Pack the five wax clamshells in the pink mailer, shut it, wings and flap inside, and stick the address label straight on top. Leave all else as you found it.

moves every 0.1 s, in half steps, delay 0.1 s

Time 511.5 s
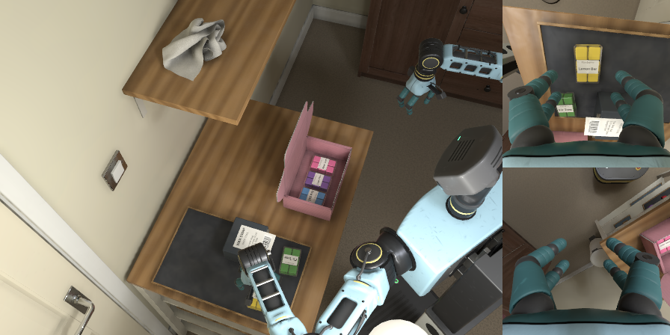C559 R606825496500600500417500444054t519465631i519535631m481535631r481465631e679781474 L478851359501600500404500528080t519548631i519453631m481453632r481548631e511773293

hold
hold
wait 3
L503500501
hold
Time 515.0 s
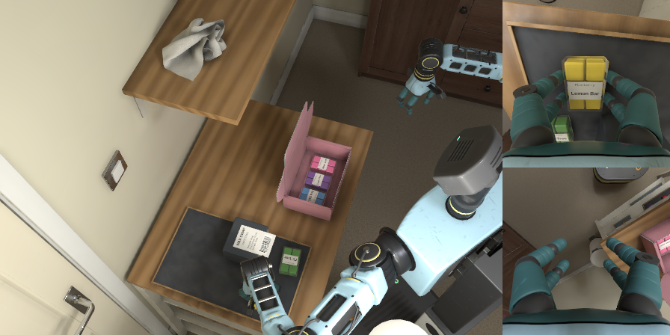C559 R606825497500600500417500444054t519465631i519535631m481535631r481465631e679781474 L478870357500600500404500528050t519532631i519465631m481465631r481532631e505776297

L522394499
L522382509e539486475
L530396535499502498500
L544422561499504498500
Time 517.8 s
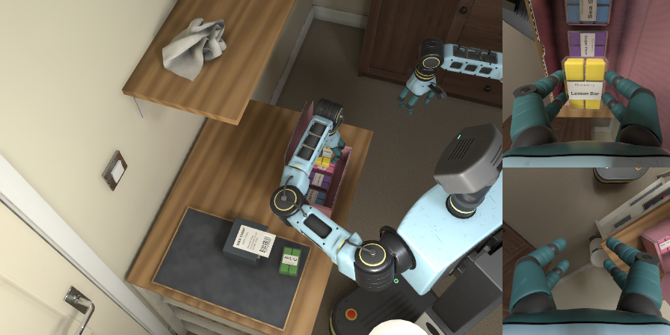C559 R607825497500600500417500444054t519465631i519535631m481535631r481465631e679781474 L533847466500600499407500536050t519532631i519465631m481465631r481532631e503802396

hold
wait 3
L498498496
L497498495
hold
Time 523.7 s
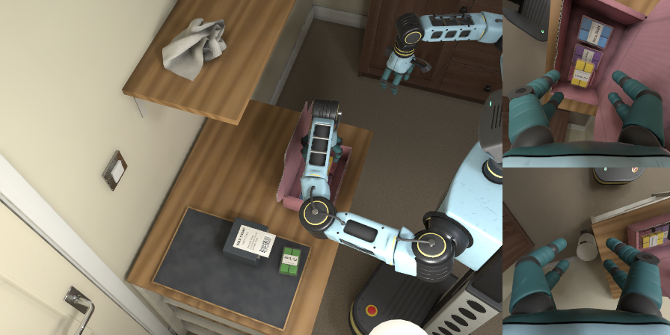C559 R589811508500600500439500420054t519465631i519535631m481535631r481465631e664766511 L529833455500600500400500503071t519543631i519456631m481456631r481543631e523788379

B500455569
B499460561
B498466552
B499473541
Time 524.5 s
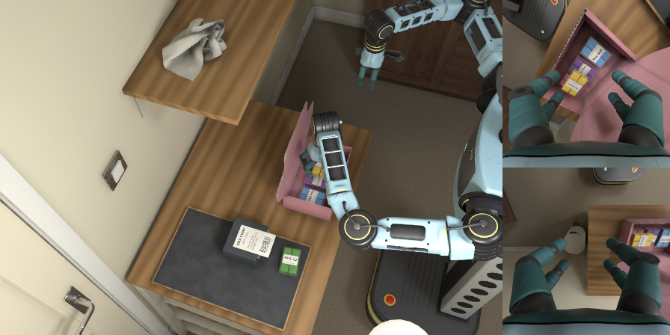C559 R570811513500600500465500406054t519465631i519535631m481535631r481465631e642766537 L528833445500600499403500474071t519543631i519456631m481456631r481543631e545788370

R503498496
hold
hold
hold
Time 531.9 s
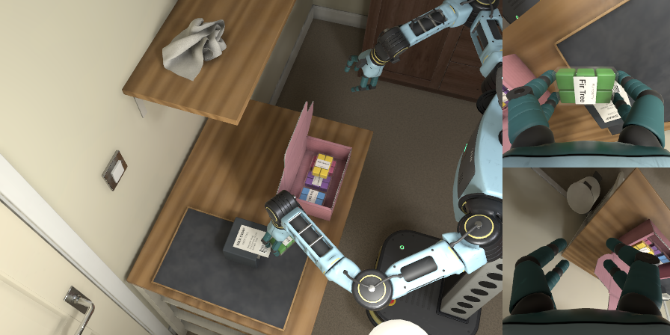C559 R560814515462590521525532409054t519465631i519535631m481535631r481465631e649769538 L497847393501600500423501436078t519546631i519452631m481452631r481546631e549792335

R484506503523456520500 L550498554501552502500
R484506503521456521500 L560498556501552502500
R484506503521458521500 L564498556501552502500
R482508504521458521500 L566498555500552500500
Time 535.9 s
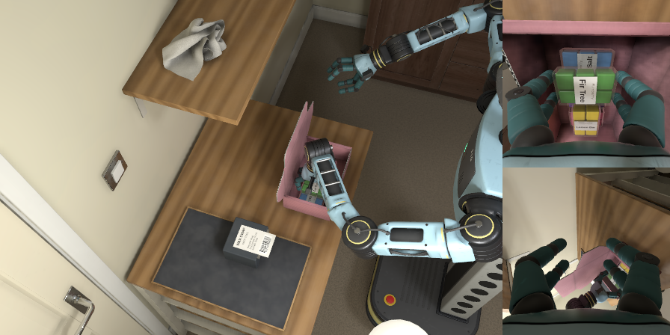C559 R546820518416555494555583487054t519465631i519535631m481535631r481465631e666775537 L525864443500600499407500536082t519548631i519450631m481450631r481548631e549799371

Lt500511500i500491500m500490500r500510500
Lt500508500i500494500m500494500r500508500
Lt500504500i500498500m500498500r500504500
L501500497
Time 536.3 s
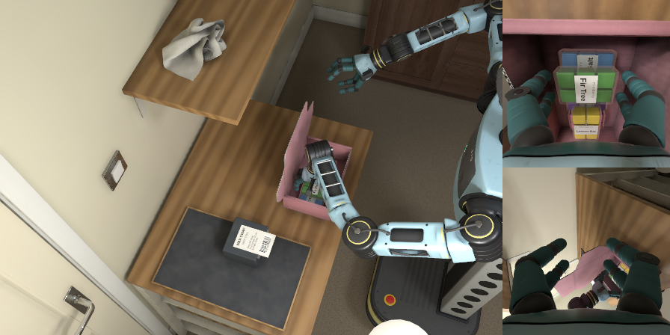C559 R546820518416555494555583487054t519465631i519535631m481535631r481465631e666775537 L525866443500600500407500536098t519557631i519443631m481443631r481557631e549800371

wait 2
L501490497
L501478497t500493500i500506500m500505500r500494500
L501456497t500487500i500512500m500512500r500488500
L501436497t500487500i500512500r500488500
L501420497t500487500i500512500m500511500r500488500
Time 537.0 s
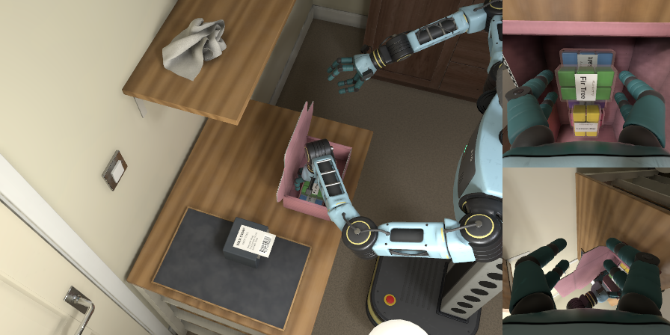C559 R546820518416555494555583487054t519465631i519535631m481535631r481465631e666775537 L525863443500600500407500536086t519550631i519449631m481448631r481551631e548799371

L501414497t500487500i500512500m500511500r500488500
L501424497t500488500i500512500m500511500r500488500
L504440498t500488500i500512500m500511500r500488500
L501462497t500489500i500512500m500512500r500488500
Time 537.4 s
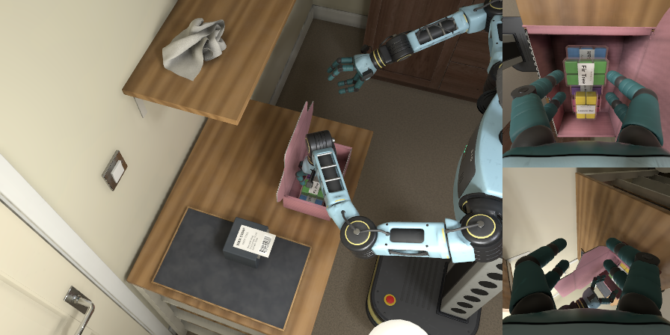C559 R546820518416555494555583487054t519465631i519535631m481535631r481465631e666775537 L525851443500600500407500536055t519534631i519463631m481462631r481537631e546795370

Lt500495500i500511500m500512500r500489500
Lt500496500i500505500m500506500r500495500
L501496497i500504500m500505500r500496500
Lt500496499i500505498m500506498r500494498
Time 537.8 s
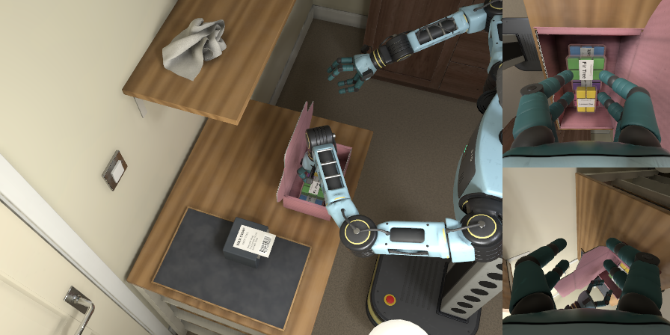C559 R546820518416555494555583487054t519465631i519535631m481535631r481465631e666775537 L525847443500600500407500536034t519525631i519475631m481474632r481525631e546793370

Lt499500500i500501500m500502500r500499500
L501496497t500500501m500501500r500499500
L501476497502500504500t500501501i500499501r500501501
L503448496503500507500
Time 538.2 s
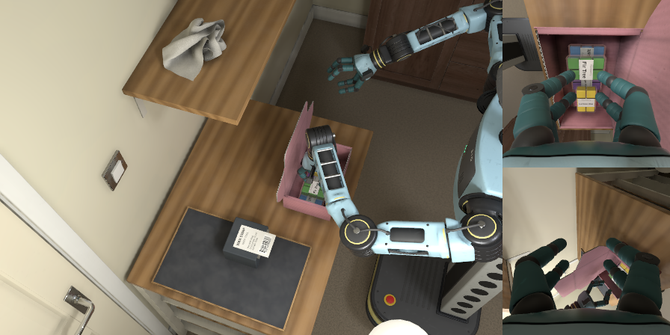C559 R546820518416555494555583487054t519465631i519535631m481535631r481465631e666775537 L525847443500600500407500536030t518523631i519477631m481477631r481523631e546793370

L503410496506500513500
L505378496506500517500
L503356496508500521500
L505346496508502523500
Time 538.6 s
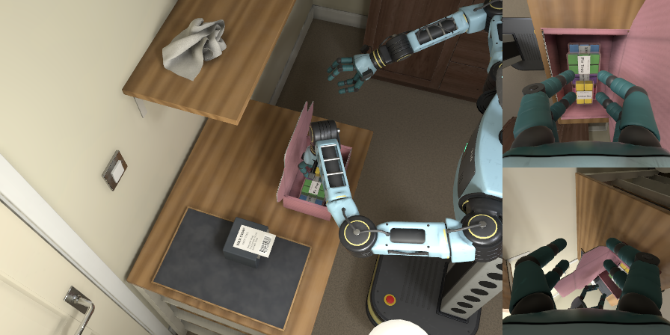C559 R546820518416555494555583487054t519465631i519535631m481535631r481465631e666775537 L525836443494600502407494536030t518523631i519477631m481477631r481523631e544789368

L503344496508500523500
L498346496508500523500e491412495
L478366504508500521500e497414504
L453392513506500517500e501424517
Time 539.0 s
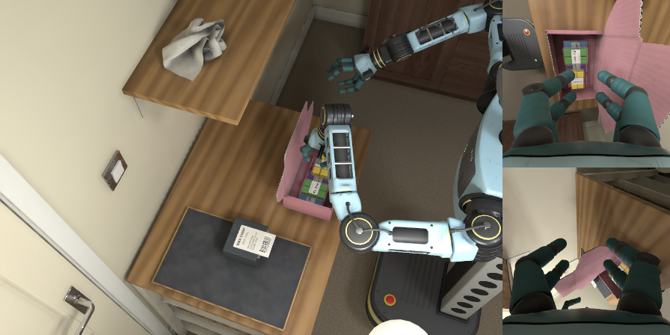C559 R546820518416555494555583487054t519465631i519535631m481535631r481465631e666775537 L525812443482598507408481535030t518523631i519477631m481477631r481523631e543778366

L429424523505500515500
L414450529506500513500t500494500i500506500m500505500r500494500
L420484527
L435512522503500507500t500494500i500506500m500505500r500494500
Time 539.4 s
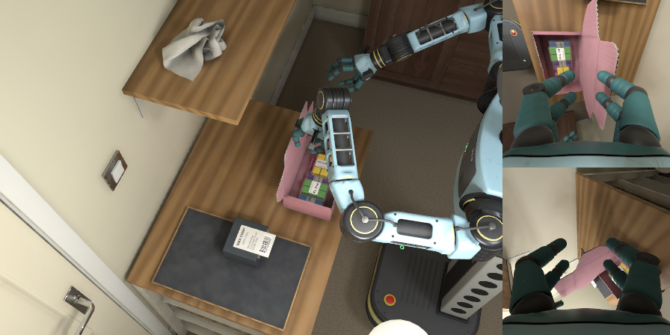C559 R546820518416555494555583487054t519465631i519535631m481535631r481465631e666775537 L516798447474596509410473535028t518522631i519478631m481478631r481522631e543768369

L458530513t500494500i500506500m500505500r500494500
L472538507t500494500i500506500m500505500r500494500
L486534502t500494500i500506500m500505500r500494500
Lt500494500i500506500m500505500r500494500
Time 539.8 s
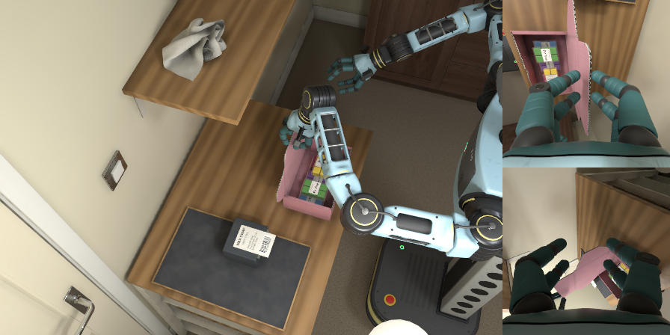C559 R546820518416555494555583487054t519465631i519535631m481535631r481465631e666775537 L507801450472595510411470534012t518514632i519485631m481484631r481514631e544768373

L497512499t500494500i500506500m500505500r500494500
L501504497501500502500t500494500i500506500m500505500r500494500
L505502496502500504500t500499500i500501500m500505500r500495500
L508502494503500507500m500505500r500499499
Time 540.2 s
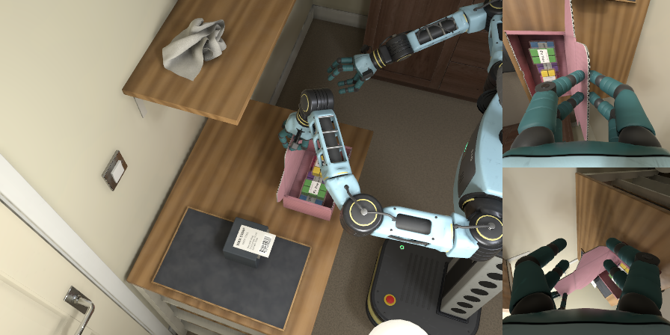C559 R546820518416555494555583487054t519465631i519535631m481535631r481465631e666775537 L506804450471595511411469534001t518508632i519491632m481489631r481509632e544770373

L517506490507500519500t500494497i500507497m500505498r500493497
L526508485512500530500t500488495i500515493m500511494r500486493
L533512485514500540500t500484492i500520490m500517490r500479489
L533516485517500545500i500520490m500518491
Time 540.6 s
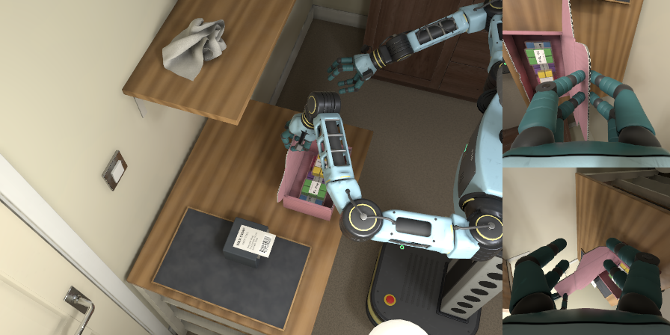C559 R546820518416555494555583487054t519465631i519535631m481535631r481465631e666775537 L507804450464592513414461533000t518507632i519492631m481492631r481507632e543771369

L530522484519500549500m500517491r500480489
L526530485521502550500
L524538486521502550500
L521548488520502548500
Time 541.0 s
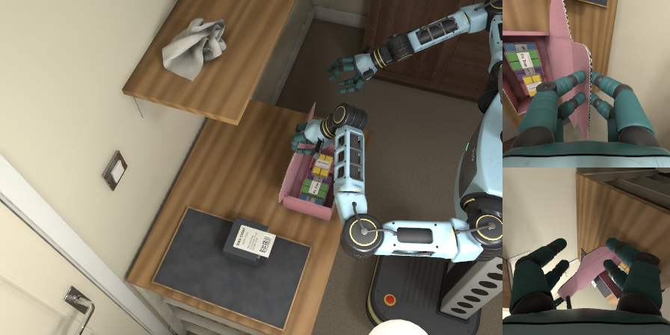C559 R546819518416554494555583487054t519465631i519535631m481535631r481465631e666774537 L512805448442578521427438528000t518507632i519493631m481493630r481507631e542773360

L515560490518500547500
L510568493518500542500
L505570496515500537500
L503570496512502530500t500489496i500515493m500513494r500485493e502522499
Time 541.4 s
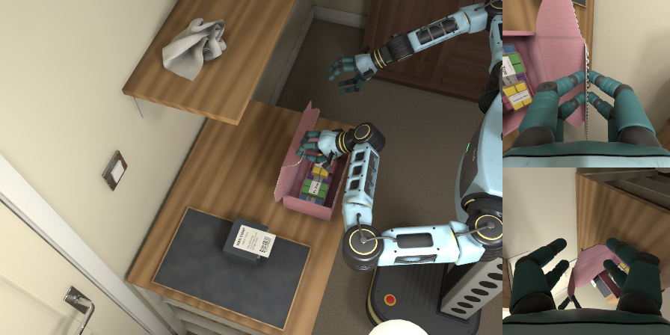C559 R546820518416555494555583487054t519465631i519535631m481535631r481465631e665775537 L515811447424558528446419521000t518506631i519493631m481493630r481507631e542779356

L499568498t500497499i500506497m500505498r500495498e498492510
L491564500505502511500t500502500i500500499m500500499r500502500e496468520
L486556502t500504500i500499498m500499498r500504500e497466526
L486544502t500506500i500497498m500498498r500506500e498476519
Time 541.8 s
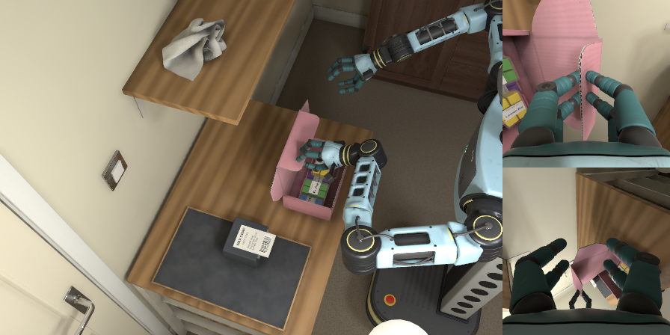C559 R546819518416555494555583487054t519465631i519535631m481535631r481465631e666775537 L515820447417547532457411517000t518506631i519491632m481491631r481506631e542780357

L496520497t500518500i500485499m500485499r500517500e499480512
L511494490t500525500i500471499m500470499r500530499
L528468480t500529498i500477500m500476500r500530498
L538448469t500523497i500488500m500488500r500524497
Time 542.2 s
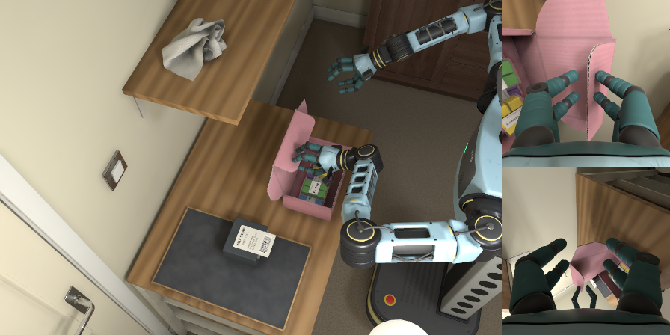C559 R546820518416555494555583487054t519465631i519535631m481535631r481465631e666775537 L513825447417545532458411517032t518525631i519476631m481476631r481525631e542776359

L542438454499500498500t500513498r500507499
L540436435498502496500t500497501m500501501r500495501
L521452408501510493500t500490502r500491502
L500474383504520489500t500490502e542478332
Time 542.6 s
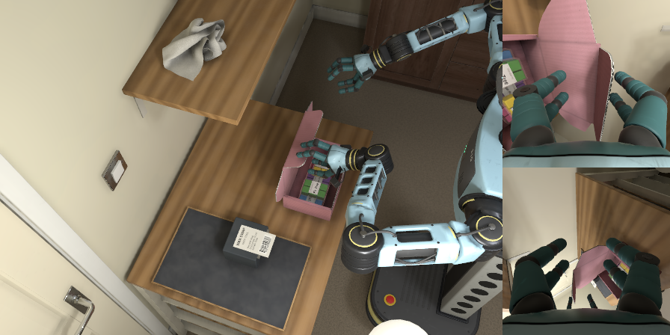C559 R546820518416555494555583487054t519465631i519535631m481535631r481465631e666775537 L519817442418546533457411517065t518545629i519464631m481464631r481543630e542772353

L479496362507528486500e576492296
L468508349508534483500r500498500e615502280
L466516344508536483500e647516287
L468516347508536483500
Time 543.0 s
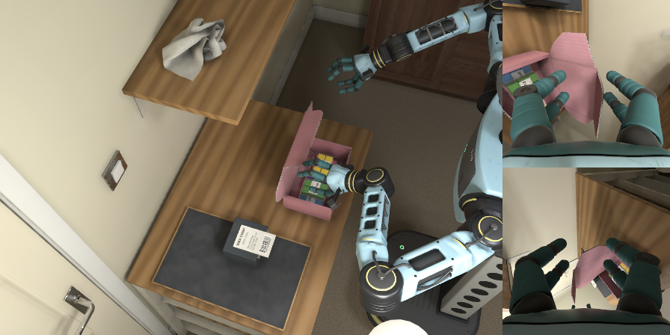C559 R546820518416555494555583487054t519465631i519535631m481535631r481465631e666775537 L518815423426551543454414521055t518535631i519464631m481465631r481536631e551770325

L472512365509532487500
L476508392508526489500
L483502431508516494500
hold
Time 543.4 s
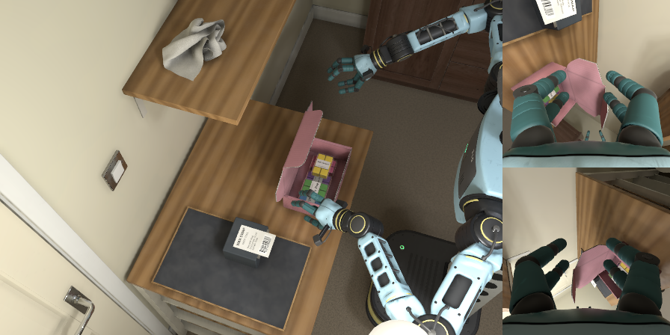C559 R546819518416555494555583487054t519465631i519535631m481535631r481465631e666775537 L513818402439555557451417527055t518535631i519464631m481465631r481535631e574773301

hold
hold
hold
hold
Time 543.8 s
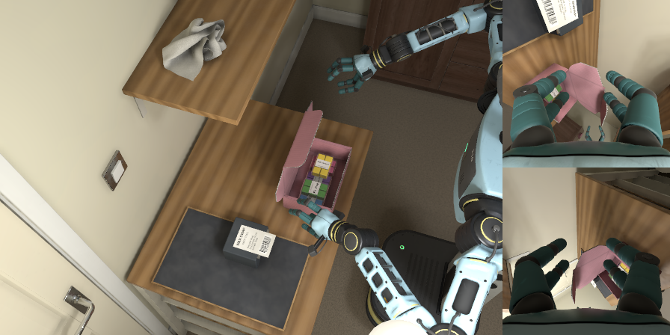C559 R546820518416555494555583487054t519465631i519535631m481535631r481465631e666775537 L512818398442555560450417527055t518535631i519464631m481465631r481535631e579774298

R487502500 L481504507
R465508501 L457508516
R433516503 L419516530
R409522503e402502509 L391524541e411482564
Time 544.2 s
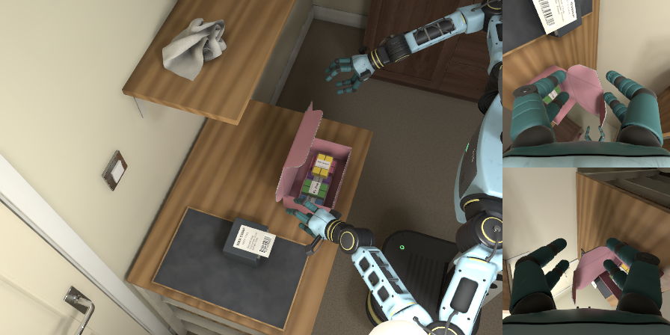C559 R544820518416555494555583487054t519465631i519535631m481535631r481465631e664775537 L510819399442555560450417527055t518535631i519464631m481465631r481535631e577774299

R395526503e389500504 L373528549e401480580
R394528501 L371530554e403484590
R402532498 L383534557e409492598
R414534492501502502500 L403538561e423502594
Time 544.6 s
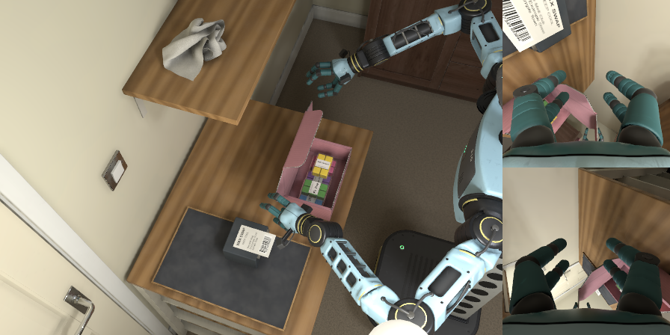C559 R527825519417555493555582487054t519465631i519535631m481535631r481465631e648775538 L489824407443555561450418527055t518535631i519464631m481465631r481535631e563771310

R434534482 L437538563e439514582
R455528470501504502500e455518488 L471532560501496502500e457526564
R486518460500510500500e466526489 L508522545501490502500
R513508456500518500500 L534512526501480502500
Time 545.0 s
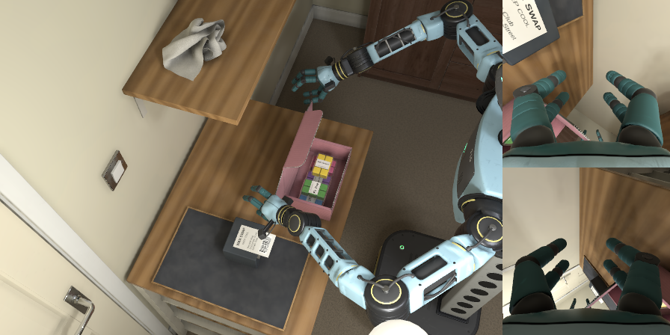C559 R517830516416555494555582487054t519465631i519535631m481535631r481465631e636778536 L479830416442555560450418527055t518535631i519464631m481465631r481535631e553772323

R533504462500530500500 L546504505498470501500
R543498473501540502500 L547498491501460502500
R543498479501548502500 L545496483501452502500
R543496479499548503500 L546498485503452501500
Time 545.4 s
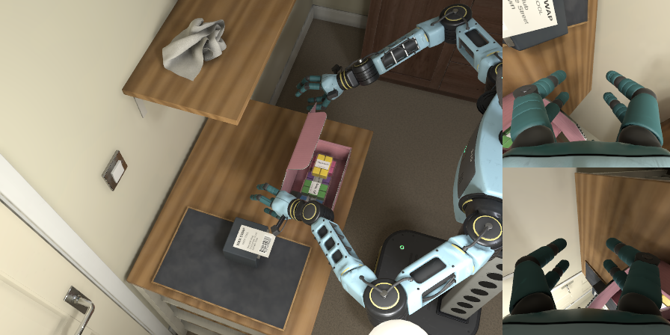C559 R521831512417555507553582479054t519465631i519535631m481535631r481465631e636782536 L485831417433555550447418520055t518535631i519464631m481465631r481535631e553778323

R541496470499542503500 L552496493503458501500
R539496457498532501500t500494500i500506500m500507500r500494500 L558496506502468499500t500506500i500494500m500494500r500506500
R533496443497522495500t500490500i500510500m500513500r500490500 L561496522500478496500t500510500i500491500m500487499r500510500e483506530
R520496435495514489500m500514500 L559498536497488488500m500486499e477494540
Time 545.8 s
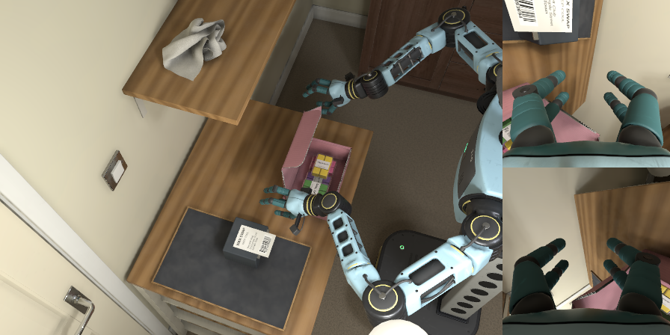C559 R527831509419555523547583469056t519464631i519536631m481535631r481464631e636785535 L491830415425555536444417509057t518536631i519463631m481465631r481536631e553781323

R505500436492508479500m500513500 L548500546490494478500i500495500m500487499e471484551
R491500444489502468500m500509500 L533500551485498469500m500490499r500502500e469482561
R481500456487498459500m500506500 L516500548481502460500e470476563
R477500469487494453500m500503500 L504500540479506457500m500497500
